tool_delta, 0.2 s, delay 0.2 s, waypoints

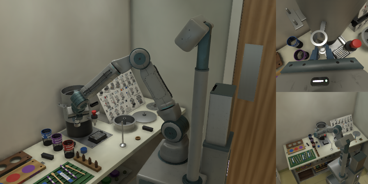R -346 682 1295, -26 76 59, 91 0 41, 23. Base. Camera 842, 0 38 93, 100 1 0

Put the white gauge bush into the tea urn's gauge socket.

R496500505500499499490 B500500500
